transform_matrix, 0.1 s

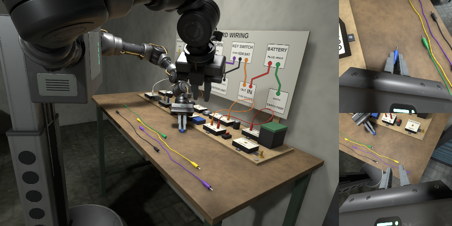R 467 -346 273, 26 46 -85, 87 -50 0, 20. L 511 19 17, -7 -69 -72, -100 9 0, 11. Base. Camera 287 -895 415, 16 93 -33, 99 -15 6
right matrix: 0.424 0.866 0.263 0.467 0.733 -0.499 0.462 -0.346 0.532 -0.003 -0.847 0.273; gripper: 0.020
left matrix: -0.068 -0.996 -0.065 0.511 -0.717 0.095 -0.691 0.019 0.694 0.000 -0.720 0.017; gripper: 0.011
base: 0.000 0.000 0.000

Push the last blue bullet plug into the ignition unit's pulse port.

left matrix: -0.106 -0.992 -0.064 0.512 -0.725 0.121 -0.678 0.020 0.680 -0.026 -0.732 0.050; gripper: 0.000
